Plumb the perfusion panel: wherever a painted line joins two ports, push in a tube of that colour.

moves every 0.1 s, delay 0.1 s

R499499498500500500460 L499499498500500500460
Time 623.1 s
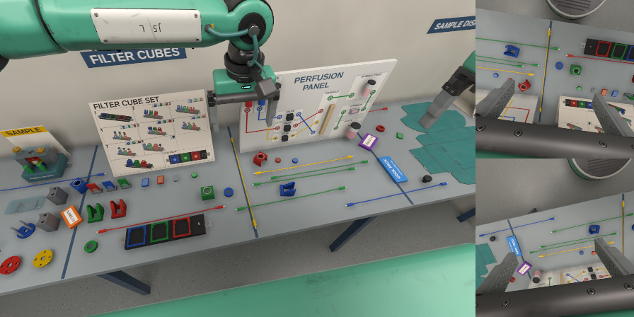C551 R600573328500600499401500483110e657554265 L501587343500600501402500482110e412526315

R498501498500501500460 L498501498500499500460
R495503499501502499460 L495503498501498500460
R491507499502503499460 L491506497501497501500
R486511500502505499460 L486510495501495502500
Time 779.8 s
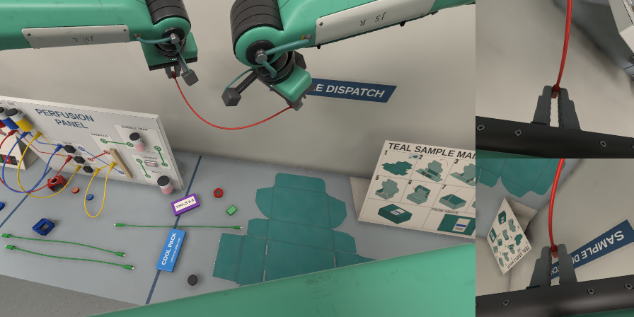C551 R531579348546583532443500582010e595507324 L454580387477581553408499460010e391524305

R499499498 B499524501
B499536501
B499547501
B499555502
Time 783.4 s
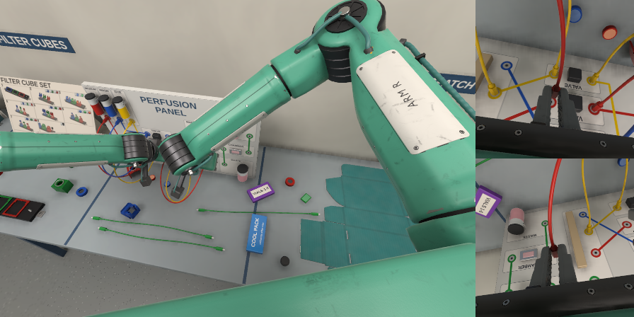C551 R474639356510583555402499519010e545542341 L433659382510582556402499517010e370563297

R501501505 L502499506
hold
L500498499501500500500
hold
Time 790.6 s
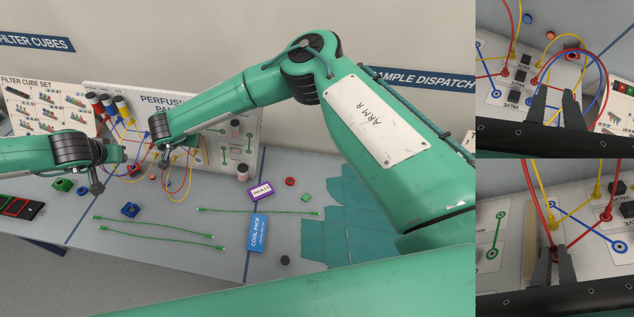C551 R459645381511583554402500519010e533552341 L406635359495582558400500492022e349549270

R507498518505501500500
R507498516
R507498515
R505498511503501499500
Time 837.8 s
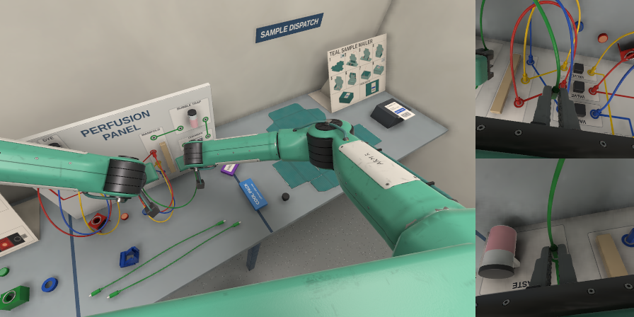C551 R452674380472583548413499451010e554596336 L425640340471582550413500450010e365547291

R502497498
R503496496
R506492492 L503499499
R510488488500501501500 L505500498
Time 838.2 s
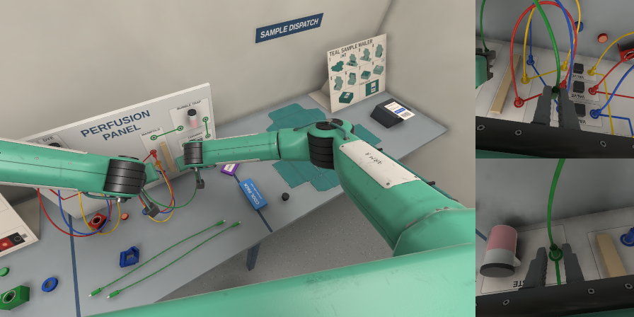C551 R453673379472583548413499451022e555595336 L425640340471582550413500450010e365547291

R516484481500503501500 L513500494
R523483476500504500500 L522500491
R532484476500504500500 L534501490
R541486479500505500500e538498498 L543502492
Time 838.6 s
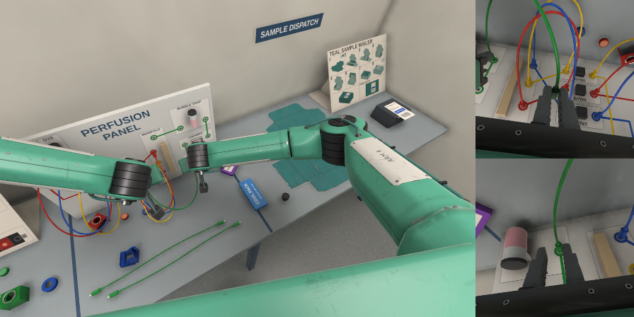C551 R460667371473583549411498454022e566593337 L431640338471582550413500450010e371549297

R548486483500505500500e544497496 L549504500
R553486486500505500500 L550504511
R555484491500505500500 L544505524
R554483495500506500500 L535504535
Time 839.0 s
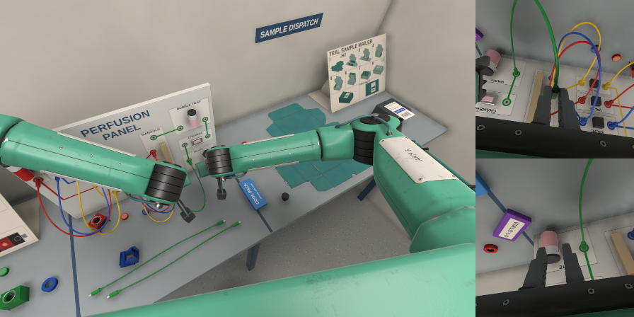C551 R480661364477583551408498461022e585590335 L451642340471582550413500450010e387554310

R550480503499506500500 L524504543
R546478512499506499500 L514504548
R537477523500505499500 L503506549e513503506
R527477530500505500500 L495509547e509504504
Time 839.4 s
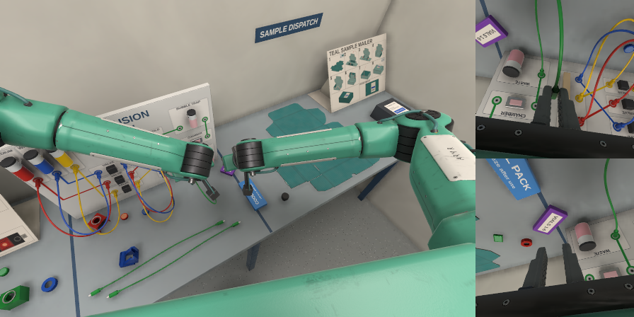C551 R502651369482583553405498469022e601583331 L460645362471582549413499450010e396556315

R516479532500504500500 L488510541
R508483528500503500500 L485510534
R503490518500502500500 L486506524
R500494508 L490503514
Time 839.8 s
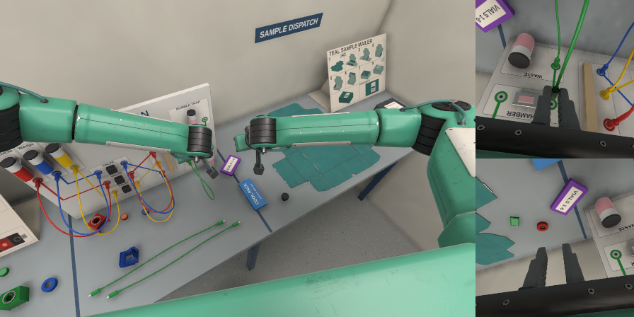C551 R507645380484583553404498474022e604578331 L455649375471582549413500450010e397558315

R500497502500501499500 L495500505
hold
hold
hold
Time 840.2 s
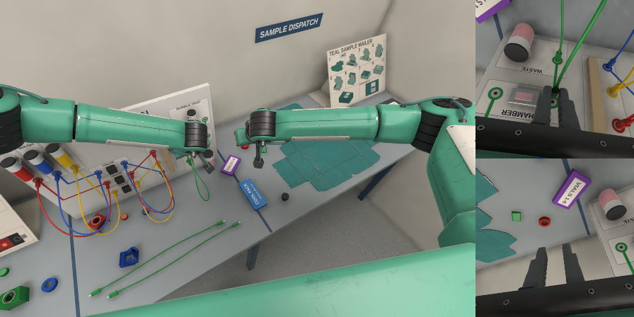C551 R507644382485583553403498475022e603578332 L454649378471582550413500450010e397558315

hold
hold
R498499498 L499499498
L498499498
R498499498
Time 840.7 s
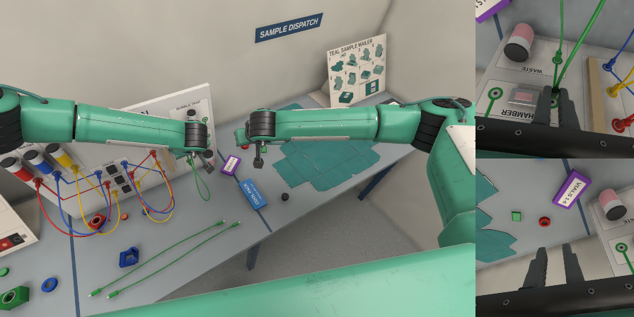C551 R507644382485583553403498475022e603578332 L453649378471582550413500450010e397558314

hold
hold
hold
L499498502
L498498504
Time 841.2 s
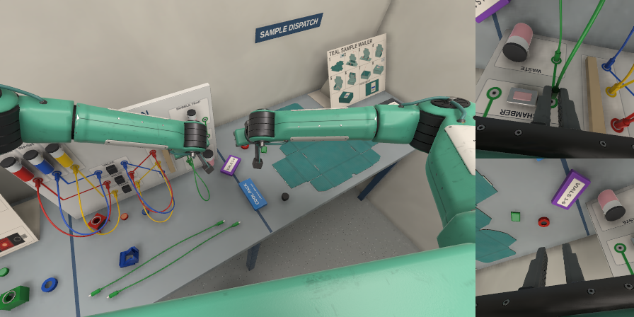C551 R506644381485583553403498475022e603578332 L453649378471582550413500450010e397558314

L497499504
L497499504
L497499504
L497499504
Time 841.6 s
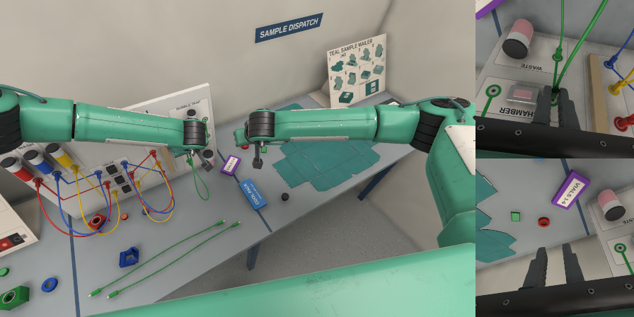C551 R506644381485583553403498475022e603578332 L452649380471582550413500450010e397558314

L496499505
L495499507501500500500
L493499509502500500500
L491499512504499501500
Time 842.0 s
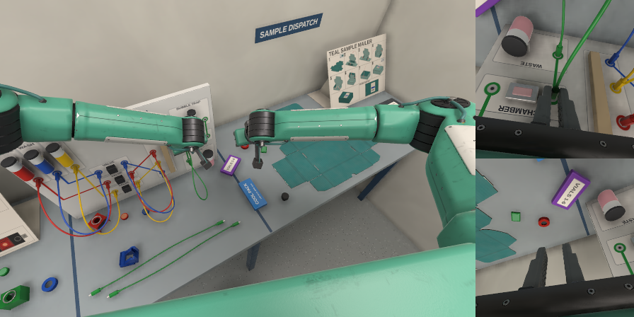C551 R506644382485583553403498475022e603578333 L451649382472582549413500450010e396558315

L489499514504499502500
L488499515504499502500
L490498512
hold
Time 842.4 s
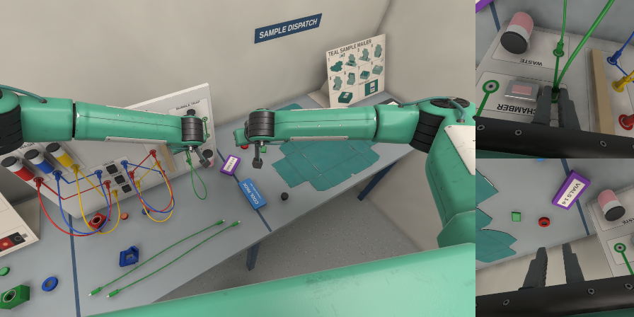C551 R506644382485583553403498475022e602578333 L450649384471582550413500450010e396559316

R498500501500500500500 L493499508503500501500
L496499504502500501500
L498499501501500500500
L500499499
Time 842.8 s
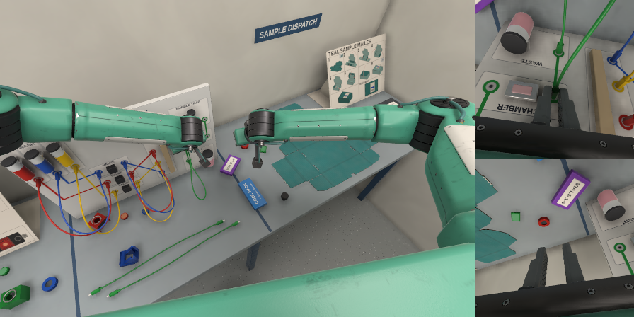C551 R506644382485583553403498475022e603578333 L451649383472582550413500450010e396559315

R500499498 L500499498
hold
hold
hold
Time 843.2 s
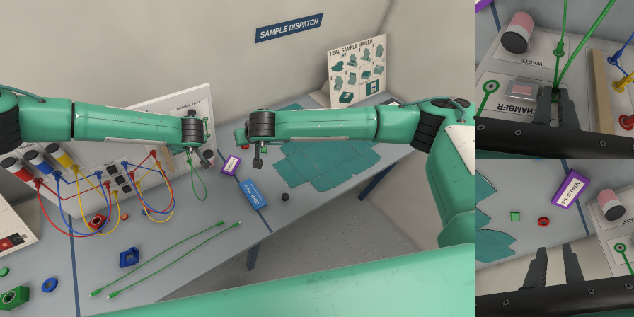C551 R507644381485583553403498475022e603578332 L451649382472582550413500450010e396558314

hold
L501499498
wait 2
L500499498500500500512
L500499499
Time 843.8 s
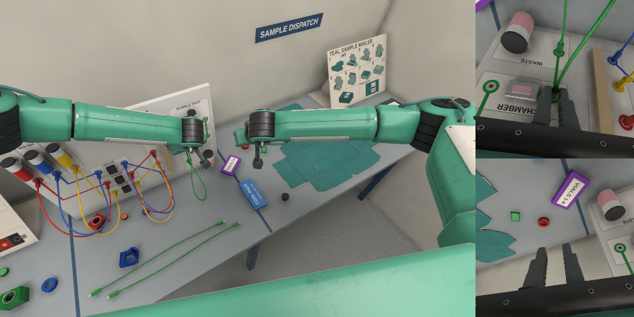C551 R507644381485583553403498475022e603578332 L451649382471581551413500450010e396558314

L501498498
L502496496
L503492491500498500500
R499497498500501500500 L505488486500496500500
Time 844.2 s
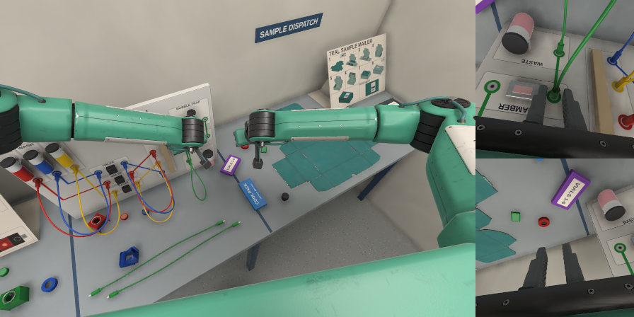C551 R506644381485583553403498475022e603578332 L451648381471581550413500450022e396558314

R498493496500504500500 L506483478500492500500
R497488494501507500500 L505479471500489500500
R496482490501510500500 L498475466500485500500
R495478487500513500500 L488474463499483500500
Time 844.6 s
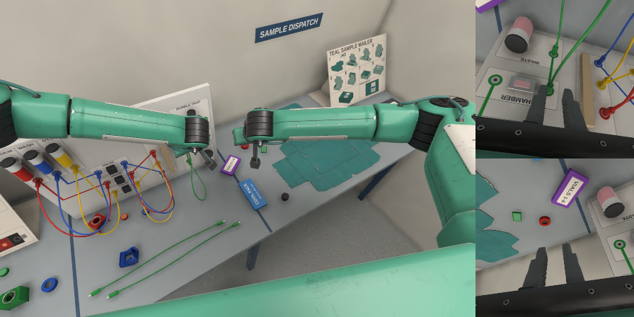C551 R505640379490583555401498484022e601577333 L453640370464582545422501437022e396554314

R492477484500515500500 L478474462499482500500
R490478482500516500500 L471475461500481500500
R489484479500517500500 L467480459500480500500
R488490477500517500500 L466486458500480501500e476492486
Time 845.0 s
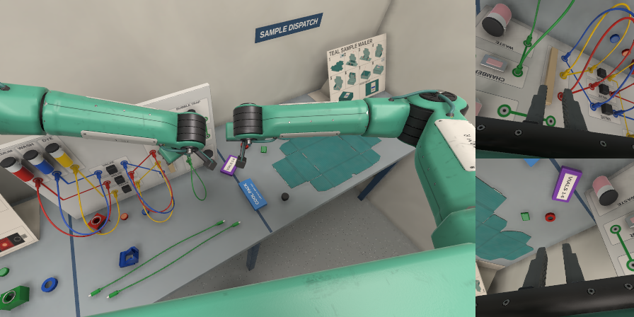C551 R503632374501583556400498504022e593576337 L445630356455582536439501421022e387549309

R487499477500516499500 L466494457499481501500e476496485
R488506477501516499500 L466500456499481500500
R489515478501517500500e468505507 L466510455499480500500
R490519480500517500500e468494508 L467516456500480500500
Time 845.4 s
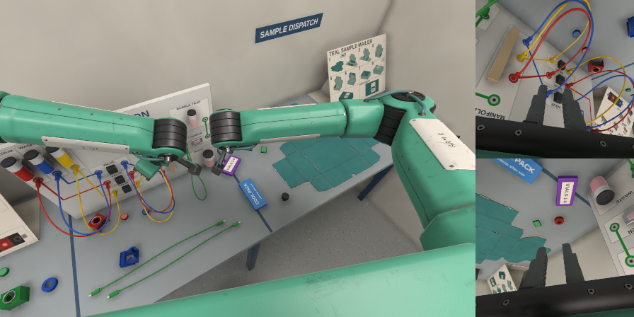C551 R497634363516583554405499531022e580579340 L429630336446582520467501406022e376549302

R492523482500517500500e468492507 L469524457500480501500
R494525483500517500500e468494505 L471528460500480501500
R495525486500516500500e471498503 L475529464499481500500
R496522489500514500500e475499502 L480527470499484500500
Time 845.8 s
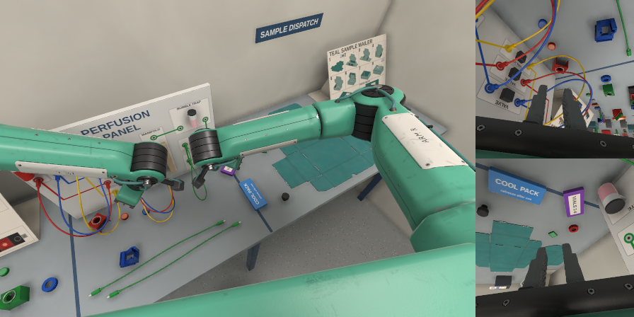C551 R495645357530582548415500553022e567577342 L417641319443582504495501400022e368557295

R498517491500510500500e483504500 L486521478500488500500
R499510494500506500500e491504500 L492514486500493500500
R500504496500503501500e496505499 L498505493500497500500
R501500499 L500501497
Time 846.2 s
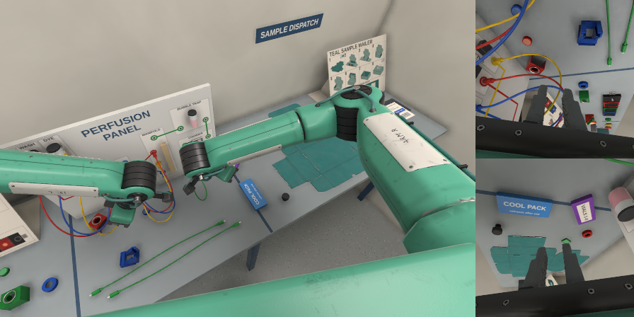C551 R494650354535582545421500562022e563578342 L413648313443582497506500400022e365561292

hold
hold
hold
hold
R502499499 L502499500
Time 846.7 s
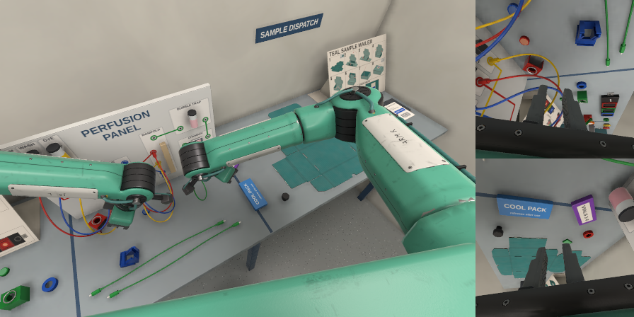C551 R494650354535582545421499562022e563578342 L413648313443582497507500400022e365562292

hold
R502499500 L501499500
hold
hold
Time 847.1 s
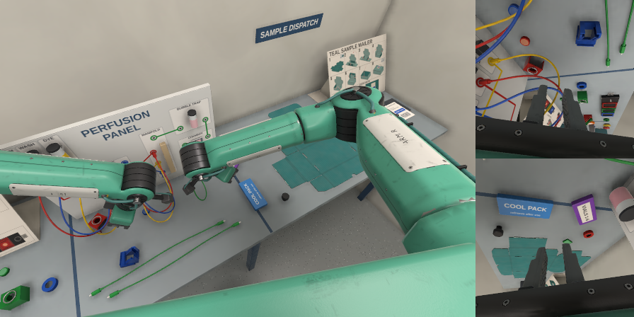C551 R494650355535582545421499562022e563578342 L413648313443582497506500400022e365562292

hold
B496502500
B485507500
L501498498 B471514500
B462518500
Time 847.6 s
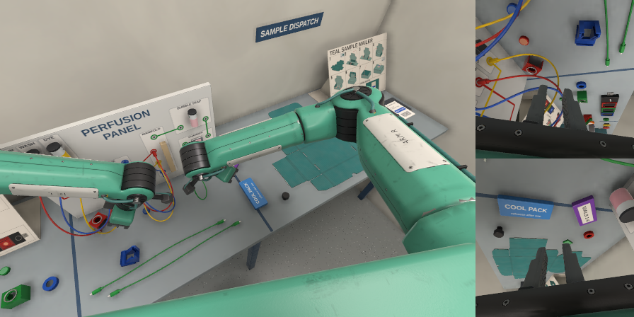C551 R494651353534583544421500562022e562578337 L412648312443582496507500400022e364561287

B461518500
B470514500
B485507500
hold
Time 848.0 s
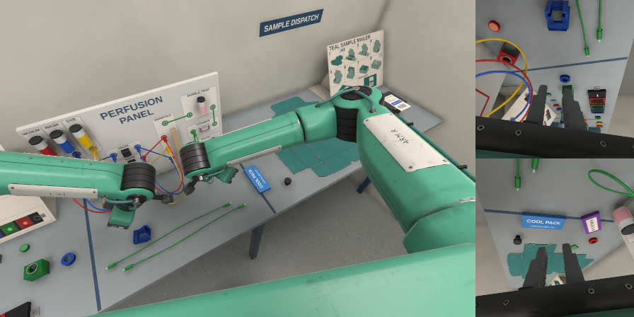C550 R494649356535582546421499562022e564579346 L413648315443582497506501400022e366562296

hold
hold
hold
hold
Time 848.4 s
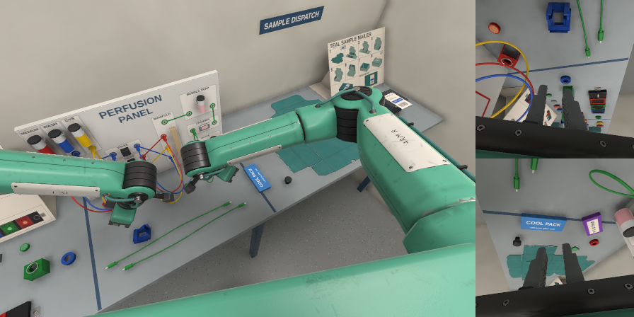C551 R494650354535583545421499562022e563578341 L413648313443582496506500400022e365561291

hold
hold
hold
hold
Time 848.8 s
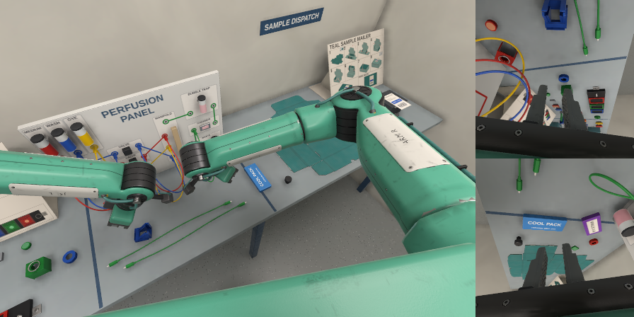C551 R494650355535582545421499562022e563578342 L413648314443582497506500400022e365562292

hold
R500502496500502500500e496500500 L498502494500498500500
R498507494500504500500e491500500 L493507489500495500500
R496514490500507500500e484501500 L487514480500492500500
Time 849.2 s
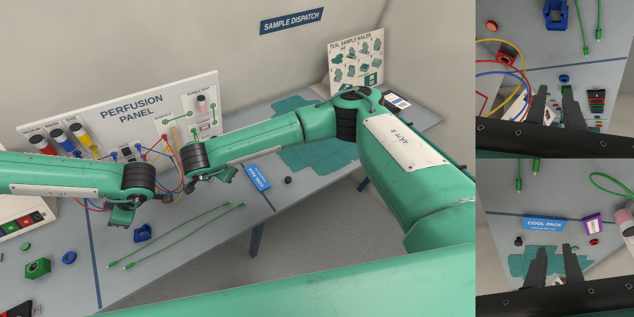C551 R493652354536582544423499564022e561578342 L411650311443582495510500400022e364563291

R494520486500510500500e481509498 L482520473500488500500
R493526483500512500500 L479526468500485500500
R494530482500514500500e477518494 L478530467500483500500
R496533485501515500500e476514494 L483533471500482500500
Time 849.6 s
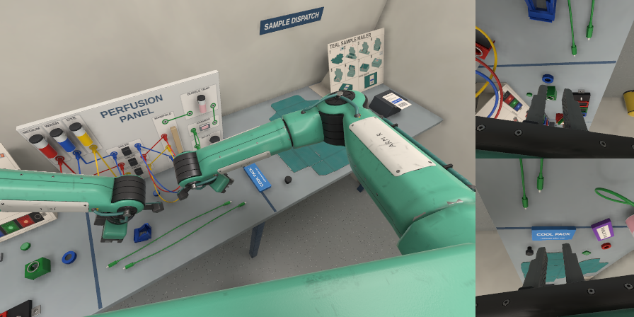C551 R491662347543582537435500576022e553584340 L403660299445582483530500405022e357569282

R497533489501514500500 L489533479500483500500
R500532494500511500500 L495530488500487500500
R502527497499508500500 L499526494500491500500
R502519498 L502519498500495500500
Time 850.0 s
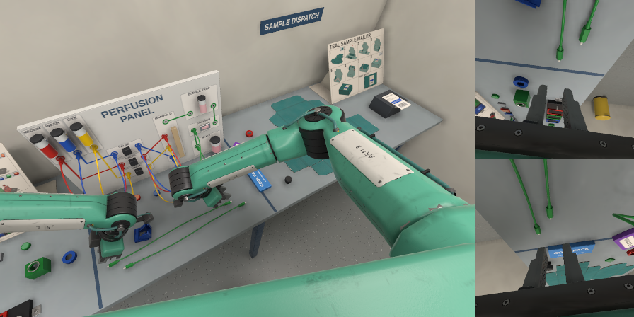C551 R490675345550582529449500586022e547591337 L400674293450582472548500412022e357576279

R501512498500501501500 L502511499500498500500
L501505499500499500500
R501501500
R501499500
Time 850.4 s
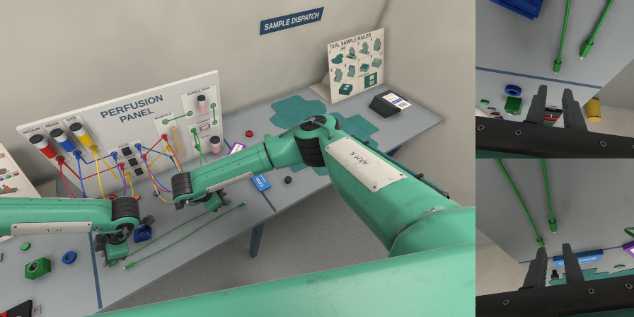C551 R490679344550582529450500587022e546593336 L399677293451582471550500414022e357579279

hold
R501500499
R500504500501502500500 L502503500
R500509500501504500500 L502509501500499500500
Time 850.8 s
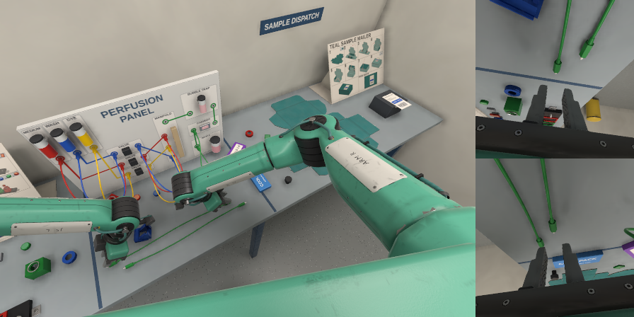C551 R490680345550582528451500587022e546594336 L400678294451582471550500414022e358579279

R500516500500504500500 L502517501501498501500
R500521500500504500500 L502521501501498501500
R501520499 L503519500500499500500
R501515499 L502514499
